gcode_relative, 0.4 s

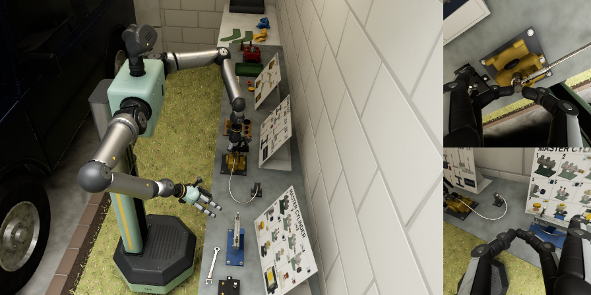R 397 -298 243, 72 37 -58, 46 -89 0, 0, tips 0 -10 144, 23 93 137, 0 4 146, -23 91 138. L 498 173 113, 1 0 -100, -56 -83 0, 11, tips 0 16 129, 23 -78 145, 0 -12 131, -23 -77 145. Base. Camera 491 -1292 1398, -4 76 -65, 100 7 3

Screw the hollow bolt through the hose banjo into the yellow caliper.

T2 G91 G1 X0.0 Y0.0 Z0.0 A0.0 B0.0 C0.0 S18.0
T2 M100 (thumb) 0.0 0.9 0.1
T2 M100 (index) 0.0 -16.8 -9.8
T2 M100 (middle) 0.0 -3.3 0.0
T2 M100 (ring) 0.0 -17.0 -9.5
